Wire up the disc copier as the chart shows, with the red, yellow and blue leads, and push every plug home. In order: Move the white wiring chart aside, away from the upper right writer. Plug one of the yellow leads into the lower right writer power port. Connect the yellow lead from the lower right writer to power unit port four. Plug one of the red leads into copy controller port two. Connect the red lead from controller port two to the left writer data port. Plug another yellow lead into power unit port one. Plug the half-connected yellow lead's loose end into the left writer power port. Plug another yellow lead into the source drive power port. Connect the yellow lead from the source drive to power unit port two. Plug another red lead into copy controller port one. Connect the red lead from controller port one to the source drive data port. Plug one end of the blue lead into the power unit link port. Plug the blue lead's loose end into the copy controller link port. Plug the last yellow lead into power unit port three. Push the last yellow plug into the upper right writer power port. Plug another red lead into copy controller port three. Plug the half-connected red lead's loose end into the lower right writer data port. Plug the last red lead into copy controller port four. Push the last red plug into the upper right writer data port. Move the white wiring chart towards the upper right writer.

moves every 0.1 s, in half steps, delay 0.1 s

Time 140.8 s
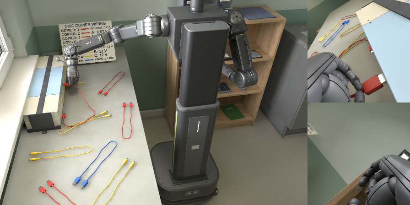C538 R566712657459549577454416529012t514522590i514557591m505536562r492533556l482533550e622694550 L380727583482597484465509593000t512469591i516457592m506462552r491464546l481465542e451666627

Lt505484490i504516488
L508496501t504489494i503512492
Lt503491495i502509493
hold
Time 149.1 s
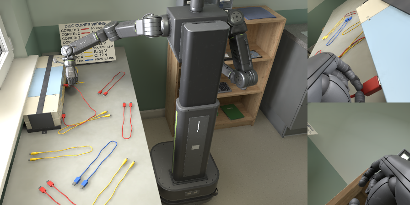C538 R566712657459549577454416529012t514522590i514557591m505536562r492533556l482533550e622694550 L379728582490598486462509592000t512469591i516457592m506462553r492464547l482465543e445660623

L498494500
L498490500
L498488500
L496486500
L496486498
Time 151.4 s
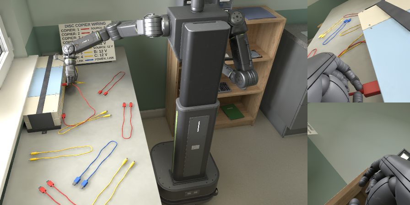C538 R567712657459549577454416529012t514522590i514557591m505536562r492533556l482533550e622694550 L377725582478596483460507591000t510468591i516456592m505462554r492464548l482465544e447661626

L506498499t504511500i498486499m500501507r500501506
L506496499t503511501
L506492501t503509500i499496500m500500504r500501504
L510480501m500500502r500500502l500500501
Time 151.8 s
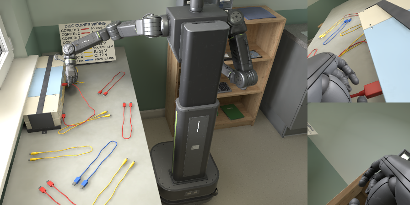C538 R566712657459549577454416529012t514522590i514557591m505536562r492533556l482533550e622694550 L378725582478596483460507591013t514479591i514443591m505463561r492466554l482467549e448661627

L516468501t500499500e510474523
L534452505t499497500
L551444509
L561450510
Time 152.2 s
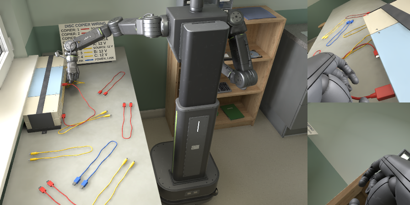C538 R566712657459549577454416529012t514522590i514557591m505536562r492533556l482533550e622694550 L381719583478596484460506592014t515480591i514443591m505463562r492466556l482467550e451657631

L560468507
L540484506
hold
hold
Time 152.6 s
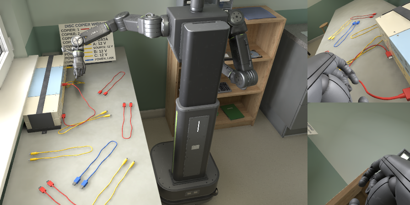C538 R566712657459549577454416529012t514522590i514557591m505536562r492533556l482533550e622694550 L390714585477596484460506592014t514479590i514443591m505463562r492466556l482467550e459653639

hold
hold
B500500501
B503497510
B508492527
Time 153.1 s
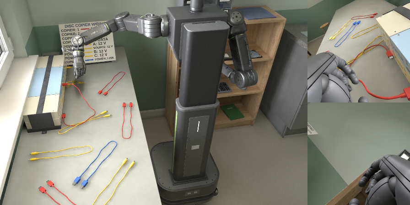C538 R566712657459549577454416529012t514522590i514557591m505536562r492533556l482533550e622694550 L390714585478596483460507591014t514479590i514443591m505463562r492466556l482467550e459653639

B513488544
B516485555
B518484559
B517485556
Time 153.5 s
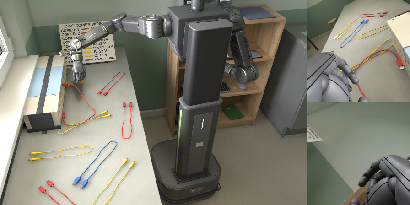C538 R559712663450549571451416523012t514522590i514557591m505536562r492533556l482533550e627694564 L393714570480596481449507586014t514479590i514443591m505463562r492466556l482467550e455653633

B514488546
L501500496 B509492531
hold
hold
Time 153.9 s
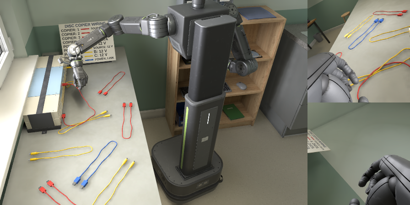C538 R550712670440549563448416516012t514522590i514557591m505536562r492533556l482533550e631694581 L399714555483596478438507578014t515479590i514443591m505463562r492466556l482467550e451653626

hold
hold
hold
hold
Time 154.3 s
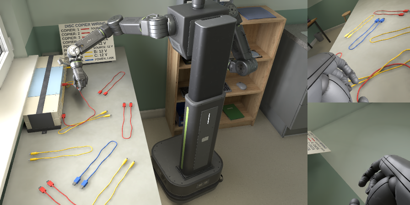C538 R550712670440549563448416516012t514522590i514557591m505536562r492533556l482533550e631694581 L399714554483596478438507578014t515479590i514443591m505463562r492466556l482467550e451653625

hold
hold
hold
L504506495502502501500
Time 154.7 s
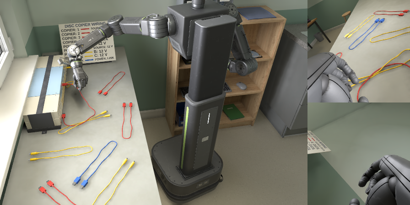C538 R550712670440549563448416516012t514522590i514557591m505536562r492533556l482533550e631694582 L399714555483596478438507578014t515479590i514443591m505463562r492466556l482467550e451653625

L502520488506506502500e502520494
L503540475511512504500e503542486
L500556460516518508500e506562477
L497564444517526513500e508576467
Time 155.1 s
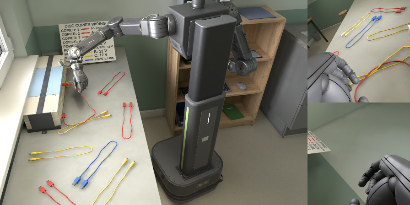C538 R550712670440549563448416516012t514522590i514557591m505536562r492533556l482533550e631695582 L399717553481597482440504580014t515479590i514443591m505463562r492466556l482467550e451656624

L491560426515532518500e511584457
L486548412508538524500e515590448
L482526399499542527500e519590443
L479504394489544530500e523584438
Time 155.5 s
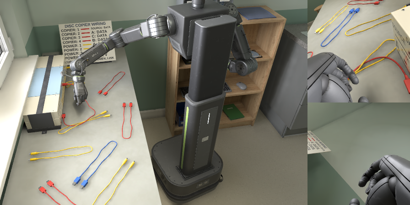C538 R550712670440549563448416516012t514522590i514557591m505536562r492533556l482533550e631694582 L397729541470595495456491590013t514479590i514443591m505463562r492466556l482467550e453671617

L480484397483542530500e523572438
L484470409480536527500e521560444
L488468429480528520500
L494472453484518515500
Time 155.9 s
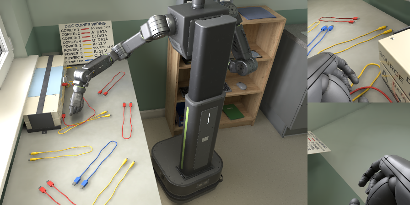C538 R550712670440549563448416516012t514522590i514557591m505536562r492533556l482533550e631694582 L392728523454589497482494598013t514479590i514443591m505463562r492466556l482467550e457685606

L496484475490510509500
hold
hold
hold
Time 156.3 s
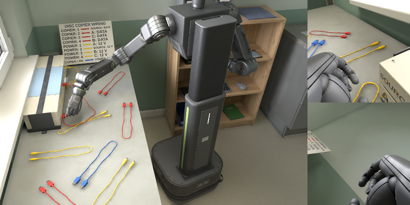C538 R550712670440549563448416516012t514522590i514557591m505536562r492533556l482533550e631695582 L390725517448585495491500600013t514479590i514443591m505463562r492466556l482467550e458689601

hold
hold
hold
L504496501
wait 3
L494514498t500497500i500503500
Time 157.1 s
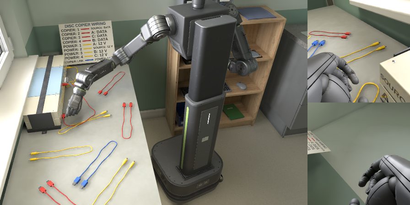C538 R550712670440549563448416516012t514522590i514557591m505536562r492533556l482533550e631695582 L391725517447585495491500600013t514479590i514443591m505463562r492466556l482467550e459689602

L486532497t500496500i500505500
L482542496
L481544495t500497500i501505500
L482544496i501505500
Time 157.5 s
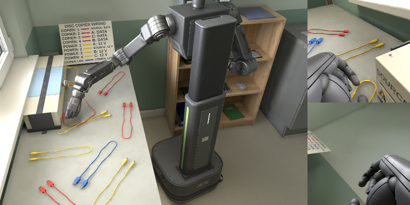C538 R550712670440549563448416516012t514522590i514557591m505536562r492533556l482533550e631695582 L388729516448585495491500600008t515476590i515447591m505463562r492466556l482467550e458689600

L483544494t500498500i501505500
L481542493t500497500
L483542494502500501500t500497500i500502500
L489536496t500497500
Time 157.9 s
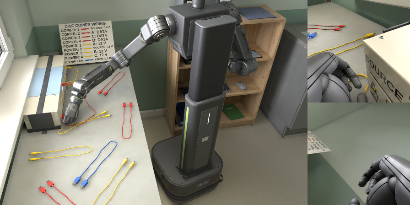C538 R550712670440549563448416516012t514522590i514557591m505536562r492533556l482533550e631695582 L385738515448585495491500600003t515473591i516452591m505463562r492466556l482467550e457690595

L496528499t500496500
L502522501t500497498i500504498m500500499r500500499
L504516501t500499500i499500500m500501500
L508510507t500499500i500499500m500500501
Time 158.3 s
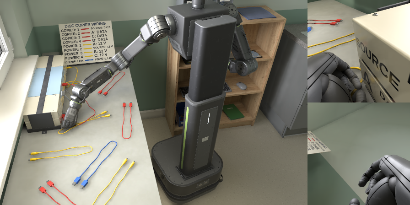C538 R550712670440549563448416516012t514522590i514557591m505536562r492533556l482533550e631695582 L383744515447585496491500600000t515469590i516454591m505463562r492466556l482467550e457691592

L515504512t500500501i500498501m500500501
L523502519r500500501
L530500524
L535498528
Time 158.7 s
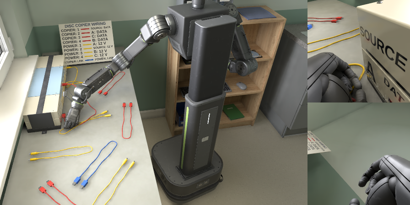C538 R550712670440549563448416516012t514522590i514557591m505536562r492533556l482533550e631695582 L385746516447585496491499600000t515468590i516453592m505464563r492466555l482467550e458692594

L538498529
L541498528
L542500526
L544500525
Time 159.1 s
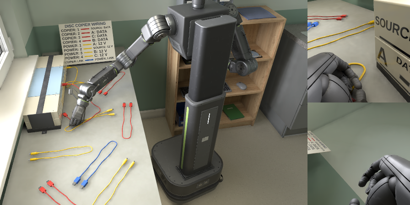C538 R550712670440549563448416516012t514522590i514557591m505536562r492533556l482533550e631695582 L392745521447585496491500600000t515468590i516453592m505464563r492466556l482467550e463693601

L545500523t499500500
L542500520
L537498516
L522492510
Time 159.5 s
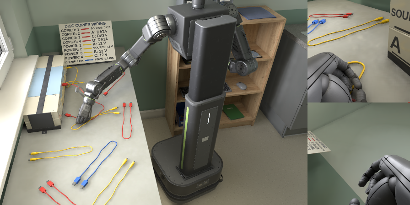C538 R550712670440549563448416516012t514522590i514557591m505536562r492533556l482533550e631695582 L399746526447585496491499600000t515468590i516453592m505464563r492466556l482467550e470695607

L507484505t499504500i499497500r499500500
L496470500t500509500i499492500
L494460498498502499500t500510501i498491500
L496462499500510496500i499493500
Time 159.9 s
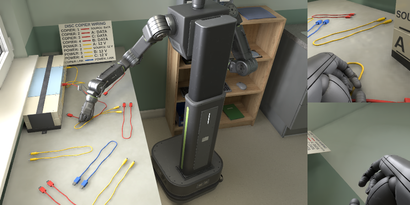C538 R550712670440549563448416516012t514522590i514557591m505536562r492533556l482533550e631695582 L401743527447585496491499600003t514472590i515449592m505464563r491466556l482467550e471695609

L498472499498522493500t500503500
L498480499498530489500i500499500
L497482503499534487500
L498482506497536486500
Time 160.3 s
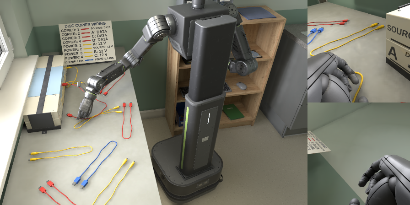C538 R550712670440549563448416516012t514522590i514557591m505536562r492533556l482533550e631695582 L401738527451587500502501600013t514478591i514443592m505464563r491466556l482467550e473696607

L497480508497538486500
L497482508497538486500
L495484507499538487500
L495486507500532489500
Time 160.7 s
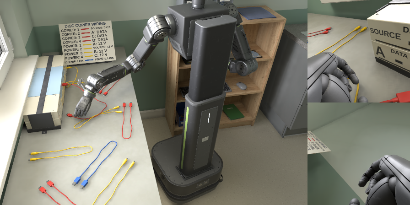C538 R550712670440549563448416516012t514522590i514557591m505536562r492533556l482533550e631695582 L400735529461591509525502597013t514478591i514443592m505464563r491466556l482467550e476700601

L495488507500526489500
L498492506500516494500
hold
hold
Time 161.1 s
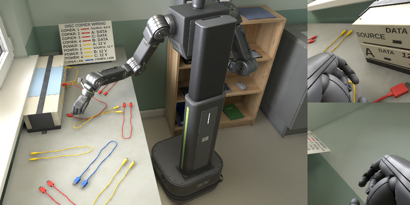C538 R550712670440549563448416516012t514522590i514557591m505536562r492533556l482533550e631695582 L399733530469594514541500591013t514478591i514443592m505464563r491466556l482467550e476702597

hold
L483514506500502500500
L465532515500504500500
L453546519499506502500
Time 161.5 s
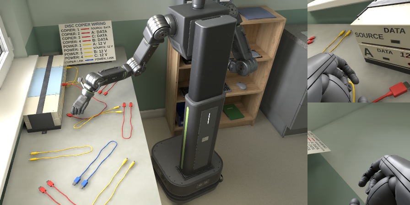C538 R550712670440549563448416516012t514522590i514557591m505536562r492533556l482533550e631695582 L399733530469594515543500591013t514478591i514443592m505464563r491466556l482467550e476702596

L454548519499506502500
L472542513
L489532507
L499522502
